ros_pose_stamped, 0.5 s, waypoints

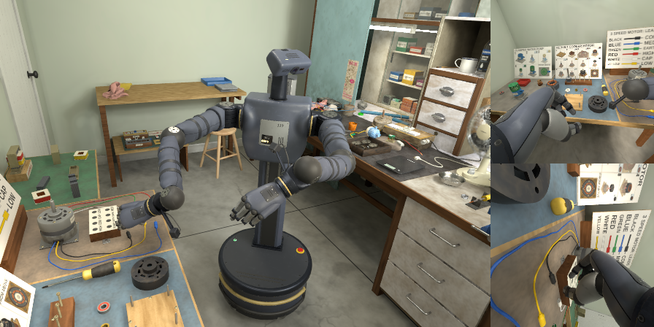R 642 -413 54, -50 -55 -67, 74 -67 1, 8, tips 15 30 125, 15 62 125, 6 44 75, -10 40 66, -21 39 60. L 725 -24 217, -15 -55 -82, -86 48 -17, 8, tips 15 -30 125, 15 -62 125, 6 -44 74, -10 -40 66, -21 -39 60. Base. Camera 1433 116 722, -89 -16 -43, -20 98 4
right_pose: {position: {x: 0.6418, y: -0.4128, z: 0.0539}, orientation: {x: 0.836, y: 0.367, z: -0.371, w: 0.169}}
right_gripper: {position: 0.0080}
right_thumb: {thumb_x: 0.0150, thumb_y: 0.0302, thumb_z: 0.1246}
right_index: {index_x: 0.0153, index_y: 0.0625, index_z: 0.1253}
right_middle: {middle_x: 0.0060, middle_y: 0.0440, middle_z: 0.0746}
right_ring: {ring_x: -0.0099, ring_y: 0.0402, ring_z: 0.0660}
right_little: {little_x: -0.0213, little_y: 0.0391, little_z: 0.0595}
left_pose: {position: {x: 0.7247, y: -0.0241, z: 0.2174}, orientation: {x: 0.461, y: -0.836, z: 0.216, w: 0.206}}
left_gripper: {position: 0.0080}
left_thumb: {thumb_x: 0.0149, thumb_y: -0.0302, thumb_z: 0.1246}
left_index: {index_x: 0.0154, index_y: -0.0624, index_z: 0.1253}
left_middle: {middle_x: 0.0062, middle_y: -0.0439, middle_z: 0.0745}
left_ring: {ring_x: -0.0099, ring_y: -0.0403, ring_z: 0.0662}
left_little: {little_x: -0.0213, little_y: -0.0391, little_z: 0.0597}
base: {forward: 0.0000, left: 0.0000, turn_left: 0.000}

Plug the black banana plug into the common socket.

right_pose: {position: {x: 0.6402, y: -0.4102, z: 0.0102}, orientation: {x: 0.819, y: 0.354, z: -0.412, w: 0.186}}
right_gripper: {position: 0.0081}
right_thumb: {thumb_x: 0.0153, thumb_y: 0.0302, thumb_z: 0.1238}
right_index: {index_x: 0.0149, index_y: 0.0633, index_z: 0.1254}
right_middle: {middle_x: 0.0064, middle_y: 0.0438, middle_z: 0.0745}
right_ring: {ring_x: -0.0103, ring_y: 0.0402, ring_z: 0.0658}
right_little: {little_x: -0.0206, little_y: 0.0391, little_z: 0.0600}
left_pose: {position: {x: 0.7244, y: -0.0238, z: 0.2172}, orientation: {x: 0.459, y: -0.836, z: 0.220, w: 0.206}}
left_thumb: {thumb_x: 0.0152, thumb_y: -0.0302, thumb_z: 0.1238}
left_index: {index_x: 0.0153, index_y: -0.0630, index_z: 0.1254}
left_middle: {middle_x: 0.0062, middle_y: -0.0433, middle_z: 0.0743}
left_ring: {ring_x: -0.0099, ring_y: -0.0405, ring_z: 0.0658}
left_little: {little_x: -0.0210, little_y: -0.0389, little_z: 0.0601}
